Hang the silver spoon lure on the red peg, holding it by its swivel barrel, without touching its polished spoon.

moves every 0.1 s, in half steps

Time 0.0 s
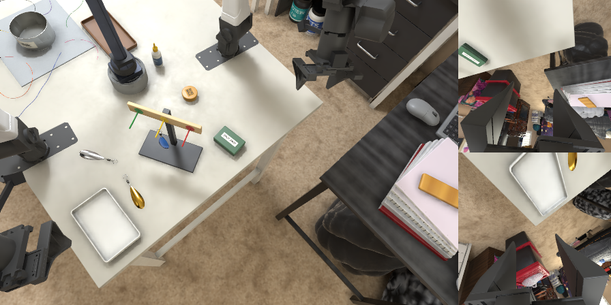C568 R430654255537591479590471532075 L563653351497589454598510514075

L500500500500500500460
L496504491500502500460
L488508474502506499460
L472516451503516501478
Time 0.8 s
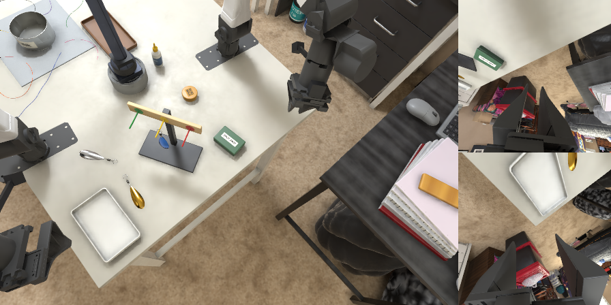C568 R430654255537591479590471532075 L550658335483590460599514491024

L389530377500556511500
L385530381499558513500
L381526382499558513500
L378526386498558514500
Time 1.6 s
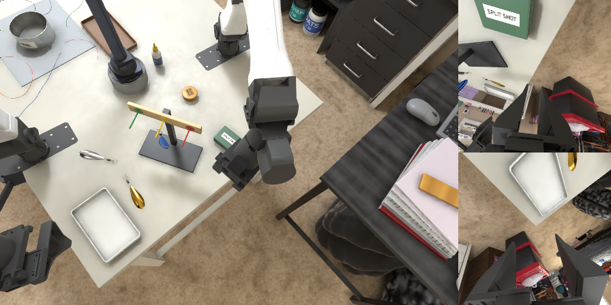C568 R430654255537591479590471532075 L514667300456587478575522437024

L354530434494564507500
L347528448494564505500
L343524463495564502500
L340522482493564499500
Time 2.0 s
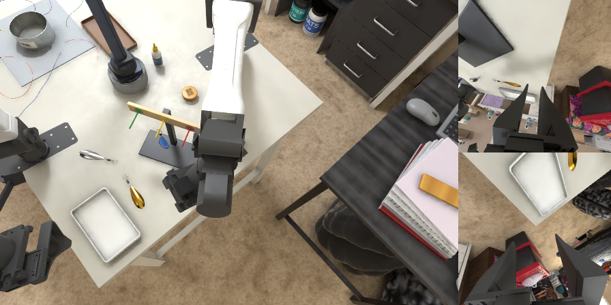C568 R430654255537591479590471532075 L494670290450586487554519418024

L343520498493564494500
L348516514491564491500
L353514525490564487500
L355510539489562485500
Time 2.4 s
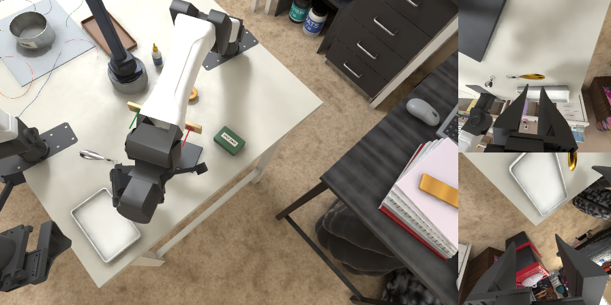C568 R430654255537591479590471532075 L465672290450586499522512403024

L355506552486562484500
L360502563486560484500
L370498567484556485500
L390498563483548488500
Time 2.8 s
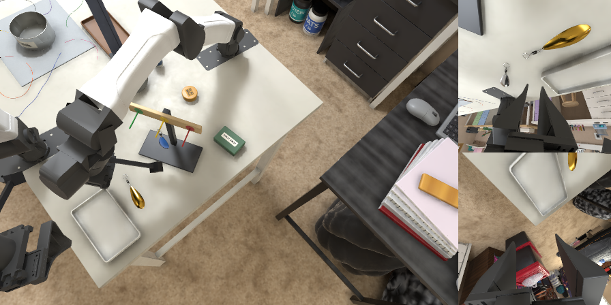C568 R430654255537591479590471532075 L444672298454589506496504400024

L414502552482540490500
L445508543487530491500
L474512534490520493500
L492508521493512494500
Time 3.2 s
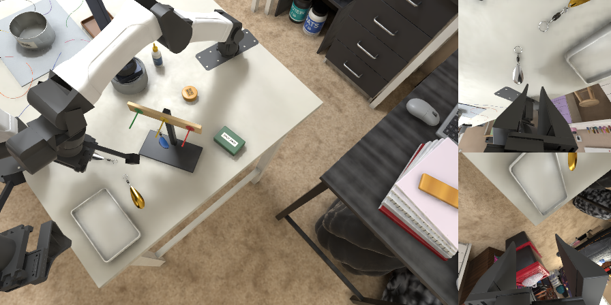C568 R430654255537591479590471532075 L432673308460591510478501403024

L500502511
hold
hold
L501496493
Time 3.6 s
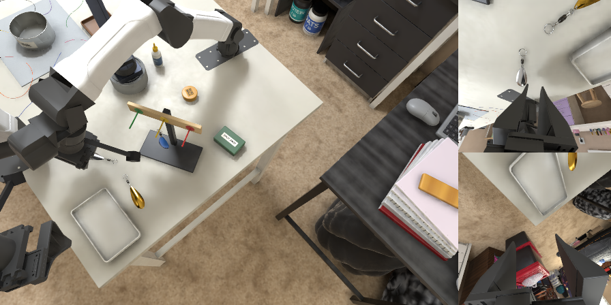C568 R430654255537591479590471532075 L432674309461592510476500403024

L509498500497500503500
L520502511500500504500
L536508521506498504500
L541514523511496504500
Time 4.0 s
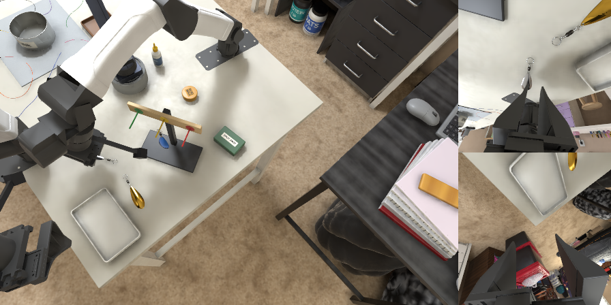C568 R430654255537591479590471532075 L437675312462592512478503403024

L532520516
L516522506504498505500
L502520499
L495518494500502504500
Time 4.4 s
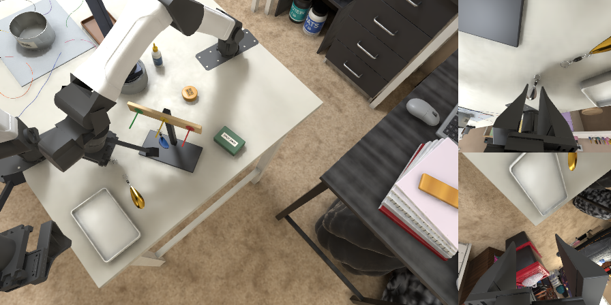C568 R430654255537591479590471532075 L441679314462591515480508402024

L493516494
L494516496
L495514498501502502500
hold
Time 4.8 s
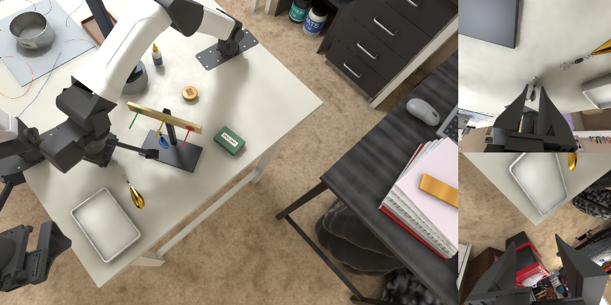C568 R430654255537591479590471532075 L441681314462591515479507402024

hold
hold
L496506500499502503476
L496508500
hold
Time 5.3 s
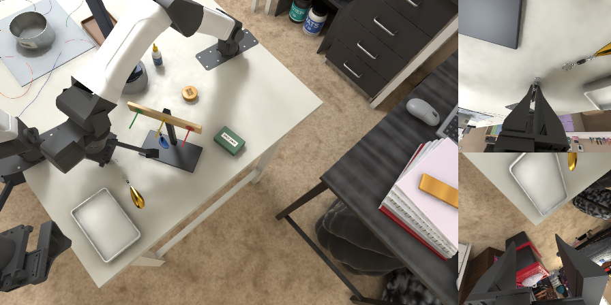C568 R430654255537591479590471532075 L441681314461591516479508402004

hold
hold
L498488501503498497500
L500468504506496493500
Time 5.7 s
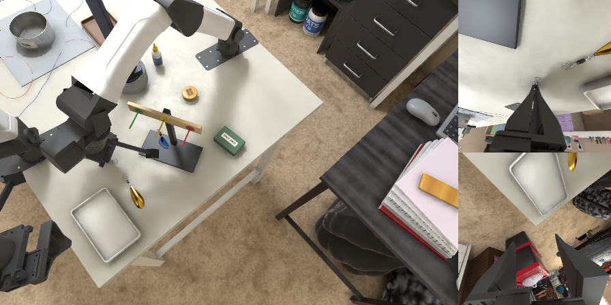C568 R430654255537591479590471532075 L441681314461591516479508402004

L498440496503492492500
L501420488501486493500
L508402474495478494500
L513390461491470495500
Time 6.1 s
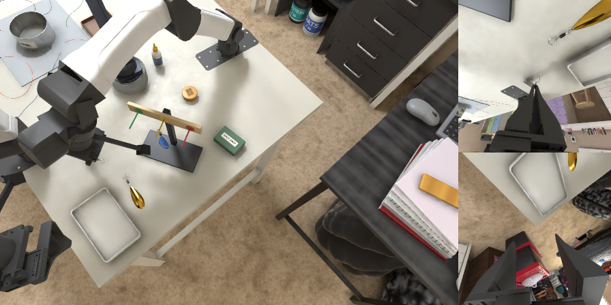C568 R430654255537591479590471532075 L438667309459591509484502401004

L522392457488460497500
L531404457490452498500
L542422466492446497500
L544434467495442498500
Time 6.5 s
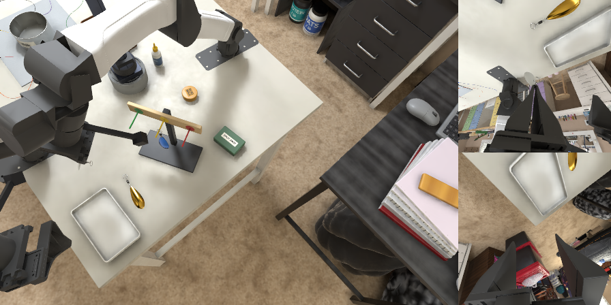C568 R430654255537591479590471532075 L440651301456590492504493400004

L545448469497440499500
L545454469499438503500
L546468475503438501500
L545476484505438502500
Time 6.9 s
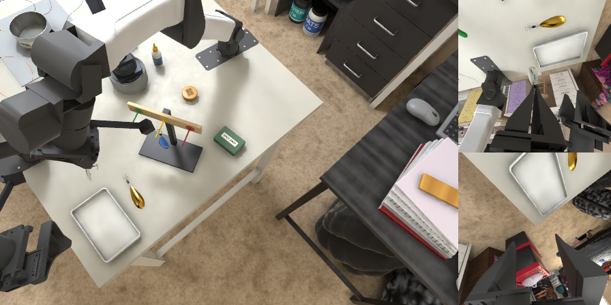C568 R430654255537591479590471532075 L446645296459589480531493405004

L546476486505438502500
L545480488506438504500
L544486487506438504500
L547488488507440506500
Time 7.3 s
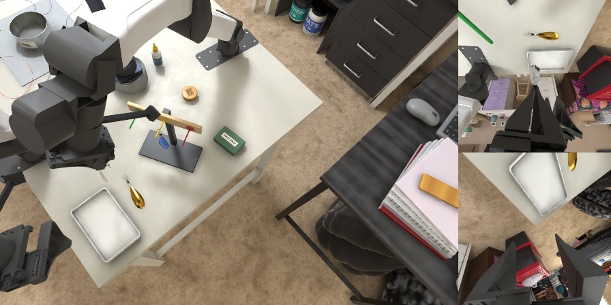C568 R430654255537591479590471532075 L453643295465590473555497417004

L545488488507440506500
L546488490505440506500
L546490490507440506500
L549492491507438506500
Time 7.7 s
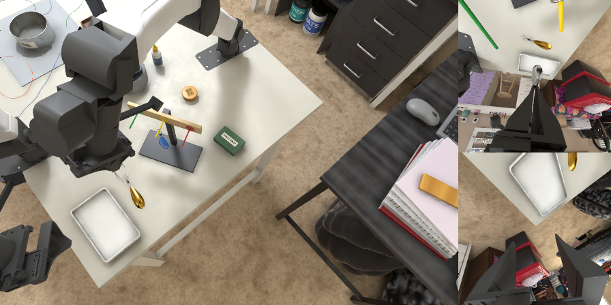C568 R430654255537591479590471532075 L461642294471591469575502434004

L548494489507438506500
L550496493507438506500
L553494496507440506500
L555492499507440506500
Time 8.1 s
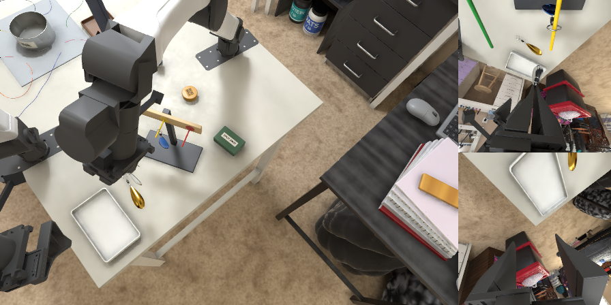C568 R430654255537591479590471532075 L468643294478592467590506457004

L556490503509440505500
L558492507509440505500
L561490510511440504500
L563490513511442504500
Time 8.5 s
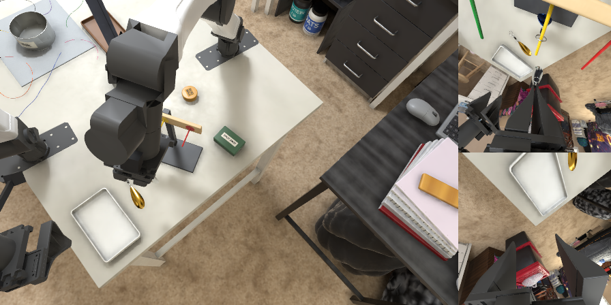C568 R430654255537591479590471532075 L477642294485593466598509483004

L559486513509444505500
L556486517509450505500
L549486515504458505500
L543486513502466504500
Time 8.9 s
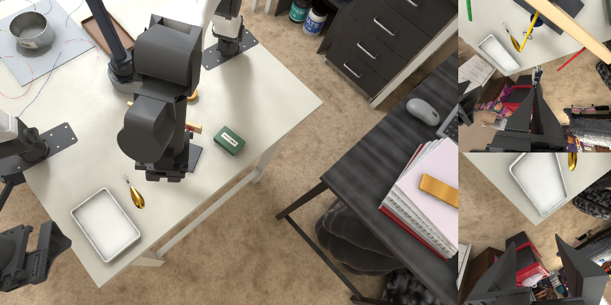C568 R430654255537591479590471532075 L485640296490594466599512506004

L532490518
L523492516
L512494512498492501500
hold
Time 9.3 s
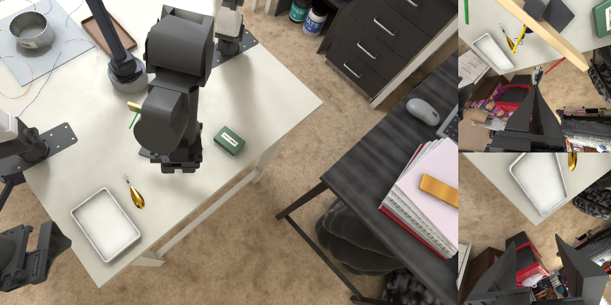C568 R430654255537591479590471532075 L489639299492594467598512512004

hold
hold
L501496497494496505500
L503498501493496508500
L505498506
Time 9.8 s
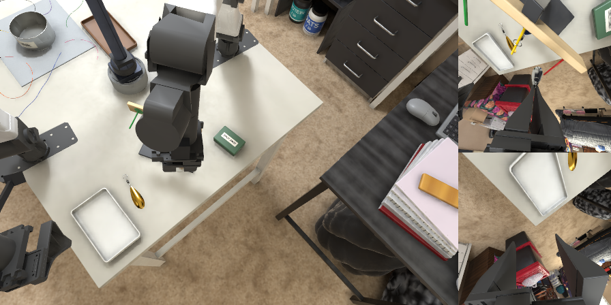C568 R430654255537591479590471532075 L489640300492594467598513513004

L503496507494498507500
L499496503
hold
hold
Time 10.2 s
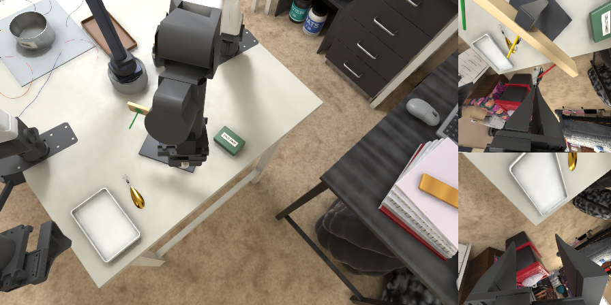C568 R430654255537591479590471532075 L490640302491594466598515514004

hold
L498496501
L501498506
L506498513498496501500
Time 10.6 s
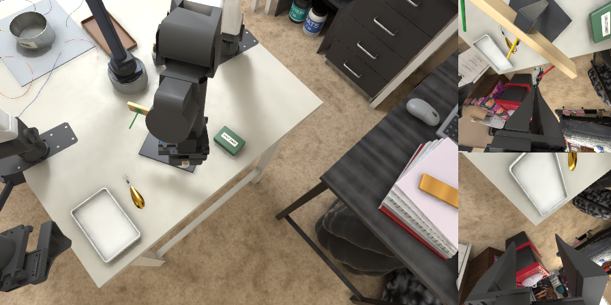C568 R430654255537591479590471532075 L491640302490593466598515514004

L508498514497488499500
L508496512499474498500
L509496509499460498500
L512498512502450495500
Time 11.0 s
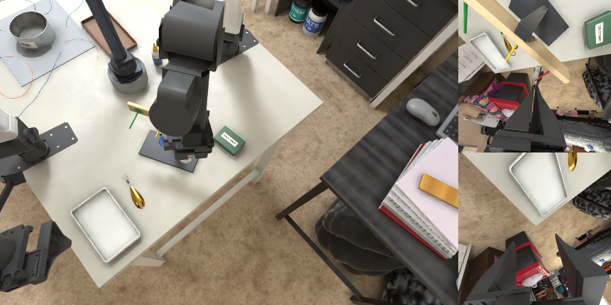C568 R430654255537591479590471532075 L491640305494594465596515523004

L513500518504446494500
L514502520506444493500
L515502519506444495500
L516500517504442494500
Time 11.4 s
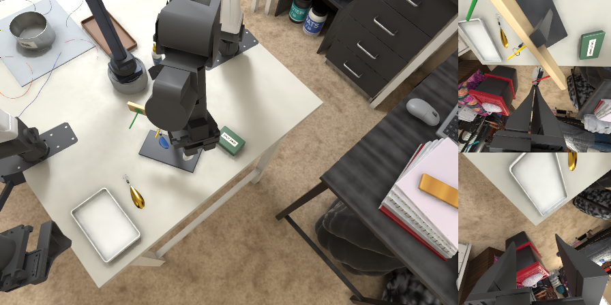C568 R430654255537591479590471532075 L493640307504594467589512545004

L517502514502442495500
L517502514502442495500
L519504513502444495500
L517506512502446495500
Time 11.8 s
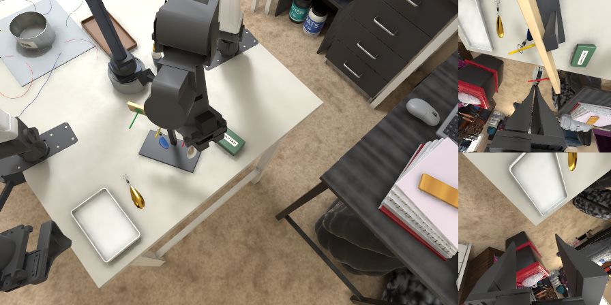C568 R430654255537591479590471532075 L494641308513594470575510565004

L515508513502450495500
L509508509500460496500
L505508506499472498500
L500506504
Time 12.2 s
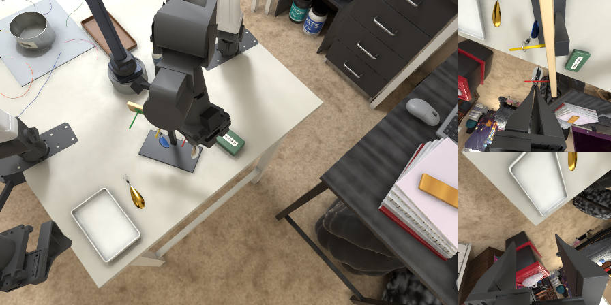C568 R430654255537591479590471532075 L496642309520594473564509576004

L499502503498490501500
hold
hold
hold
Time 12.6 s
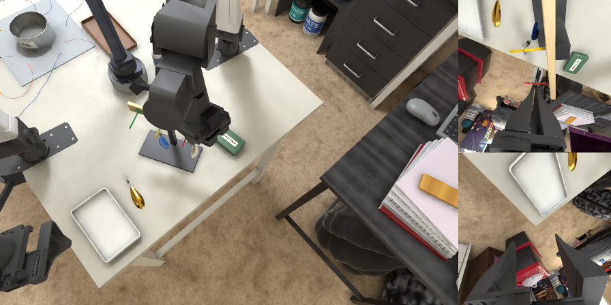C568 R430654255537591479590471532075 L495643309520594473561509578004

hold
L500498500497498499514
hold
hold
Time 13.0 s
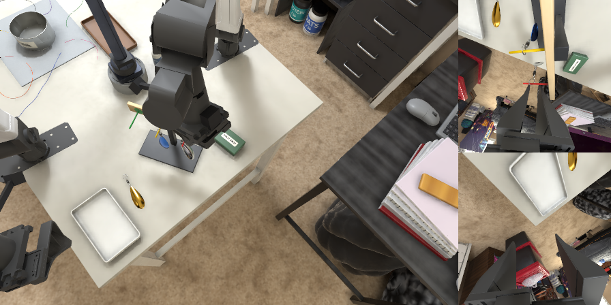C568 R430654255537591479590471532075 L495643310520594474561509578018

hold
hold
L502496495
L502494495
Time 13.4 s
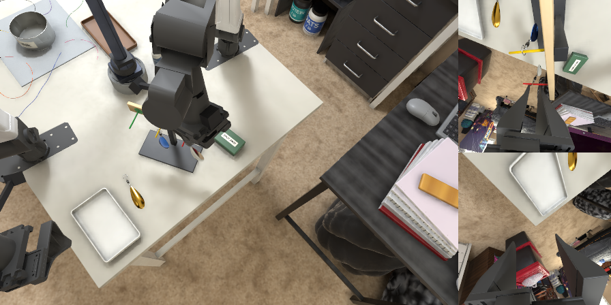C568 R430654255537591479590471532075 L495643310520594474561509578018

L507484490500502500500
L512472483501504502500
L522462466495506502500
L530458454489506505500
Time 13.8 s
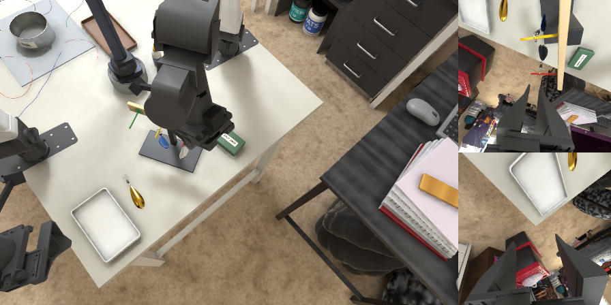C568 R430654255537591479590471532075 L497638305519593470561512578018

L529456443482506504500
L524460441480506505500
L515472451484504503500
L510482465487504501500
